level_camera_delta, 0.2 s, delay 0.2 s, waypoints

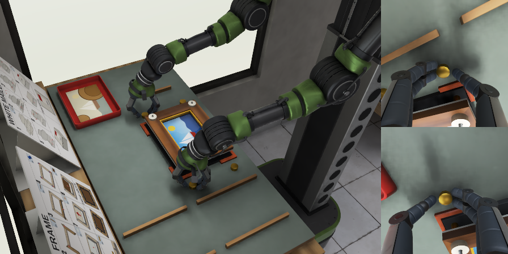R -120 984 1043, 4 100 1, 96 -4 28, 27, tips 0 -23 145, 12 21 147, -12 21 147. L 53 984 734, 5 100 0, -100 5 1, 27, tips 0 23 146, 12 -21 147, -12 -22 147. Base. Camera 1886, 3 71 70, 100 -5 0

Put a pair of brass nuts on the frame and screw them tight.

R500501500500500500476t500507499i500492500m500493499 L500500500500501501475t500488496i500511497m500510497 B500500500
